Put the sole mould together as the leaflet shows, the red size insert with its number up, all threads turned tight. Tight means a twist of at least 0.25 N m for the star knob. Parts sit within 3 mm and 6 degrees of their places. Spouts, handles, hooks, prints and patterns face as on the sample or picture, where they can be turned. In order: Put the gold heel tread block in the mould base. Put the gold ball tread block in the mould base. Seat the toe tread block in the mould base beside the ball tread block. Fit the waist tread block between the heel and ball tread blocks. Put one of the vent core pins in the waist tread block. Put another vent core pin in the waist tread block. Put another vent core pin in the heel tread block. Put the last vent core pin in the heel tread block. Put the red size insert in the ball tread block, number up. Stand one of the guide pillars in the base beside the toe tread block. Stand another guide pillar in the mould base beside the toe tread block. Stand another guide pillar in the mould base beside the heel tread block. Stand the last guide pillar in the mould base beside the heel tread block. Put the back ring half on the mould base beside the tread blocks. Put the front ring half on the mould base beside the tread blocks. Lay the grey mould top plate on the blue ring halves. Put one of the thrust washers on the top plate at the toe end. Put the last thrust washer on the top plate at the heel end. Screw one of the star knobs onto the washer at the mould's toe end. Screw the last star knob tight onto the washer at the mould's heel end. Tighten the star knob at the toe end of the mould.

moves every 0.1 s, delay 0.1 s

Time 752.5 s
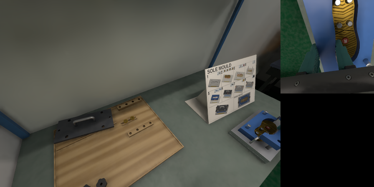C542 R663615311500600499452501588036e651539227 E465542

R500518500e499510502
R499514500e499508502
R500509500e499506501
R500503499e500501501
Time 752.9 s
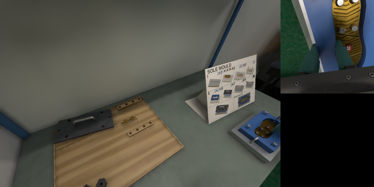C542 R663623311500600500452500588036e651545228 E465542

Re500500499
hold
R500498500
R500501500500500500510
R500501500500500500509
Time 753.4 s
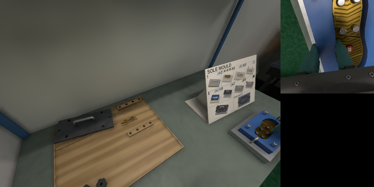C542 R663624311500600500452500588036e651546228 E465542

hold
hold
hold
hold
